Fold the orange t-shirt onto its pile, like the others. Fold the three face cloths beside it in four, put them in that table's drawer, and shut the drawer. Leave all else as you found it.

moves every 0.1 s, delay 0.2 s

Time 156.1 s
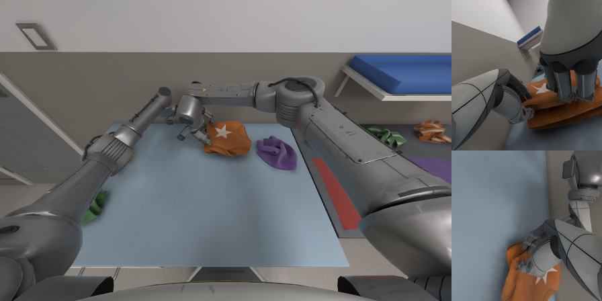C548 R480630373552585500443535574026t515530634i525571636m507572636r489572632e547552329 L479630405553585500418552478018t516464634i524429635m506430635r489434631e414589318 E500548

R491494498 L490496498
R487489497500501501500 L483492498500499501500
R490484496500501505500 L481487498500498504500t500501501e486489500
R496479496501502509500 L483482497499498508500t499505501i501501500r500495500
R503477495502503513500 L487478496498497511500t499506500i501500500m500499500r500494500
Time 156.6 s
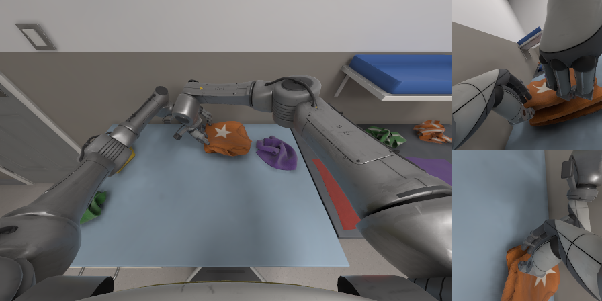C548 R476628373552585500443535575026t515530634i525571636m507572636r489572632e544551329 L475629405553585500417552477019t516464634i524429635m506430635r489434631e412588317 E500548

R506477494501503516500 L490476496498496512500
R507479493501503516500 L494476495498496513500i500499500
R507482492501504514500 L497479495499496512500t500501500
R508486490500504510500 L499484496499497509500
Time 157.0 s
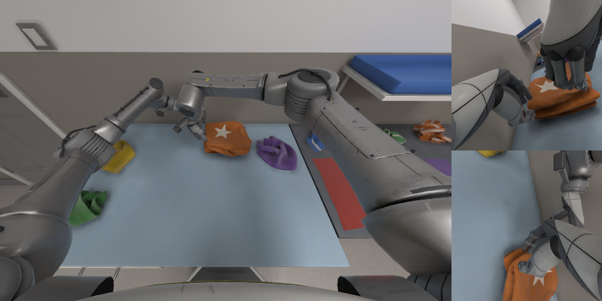C548 R476619371534594500440521577026t515530634i525571636m507572636r489572632e559547330 L467620404538592500411537472025t515470634i525429635m506429635r489428631e401579315 E500548

R510488490500504507500 L501486497500499507500
R513488490500504505500 L502487497500500506500
R517489489500504504500 L502487497500499506500
R521489487500504504500 L502487497500499505500
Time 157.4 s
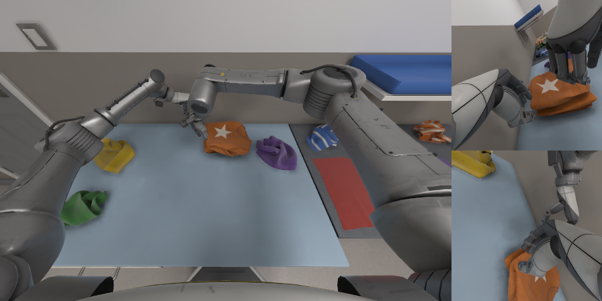C548 R478613368521598500442513581026t515530634i525571636m507572636r489572632e567546330 L466615403527596500409526468026t515471634i525428635m506429635r489428631e398575316 E500548

R524489486500504504500 L503488496500500505500
R527490486500504504500 L504488497500500506500
R530491486500504504500 L503489497500499506500
R533492484500505504500 L503491497500499506500
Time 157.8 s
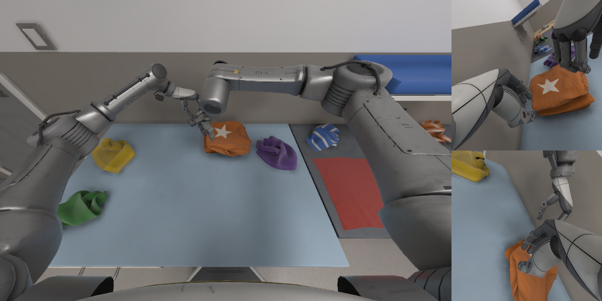C548 R487609362514599499447508584026t515530634i525571636m507572636r489572632e581543328 L467609402518598500407517468026t515471634i525428635m506429635r489428631e398569317 E500548

R536493483500505504500 L504491497500500506500
R538494483500504504500 L504492497500500506500
R541495482500504504500 L504494498500499506500e506489505
R543496481500504504500 L505495498500499506500
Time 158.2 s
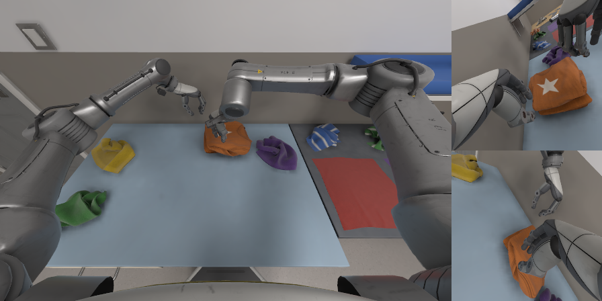C548 R501606356507600500452504588026t515530634i525571636m507572636r489572632e598541323 L467606401509600500406509467026t515471634i525428635m506429635r489428631e398566318 E500548

R541497482500503504500 L505496497500499505500
R533498485500503503500 L504497497500500504500
R522499490 L502499499
R509499495499501500500 L501499499500500501500
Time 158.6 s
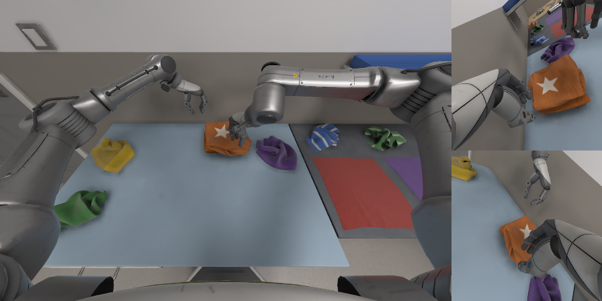C548 R517604349501600500457500590026t515530634i525571636m507572636r489572632e615540313 L468604401501600500406501466026t515471634i525428635m506429635r489428631e399562319 E500548

hold
hold
R500500499
hold
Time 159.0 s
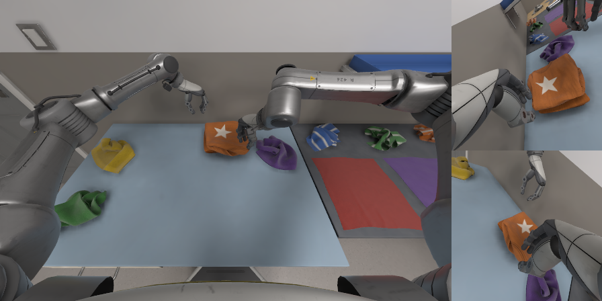C548 R521604347500600500458500591026t515530634i525571636m507572636r489572632e617540311 L469604401500600500406500466026t515471634i525428635m506429635r489428631e400562320 E500548

hold
R501499504t500497500i499503500m500502500r500502500 L509499500500498500500t500503500i500497500m500497500r500497500
R501499509500501500500m500503500r500503500 L519500502500495500500
R503501513 L529501503501492500500m500497500
